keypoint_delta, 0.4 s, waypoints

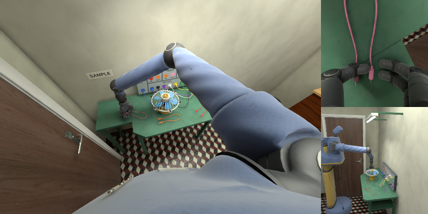R -307 848 556, -4 100 2, -35 1 -94, 21, tips 0 -23 159, 15 21 160, -15 21 160. Base. Head -12 53. Camera 851, 0 80 60, 100 0 0

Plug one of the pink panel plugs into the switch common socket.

R500501500494501488503500510t500506500i500494500m500494499 B500500500
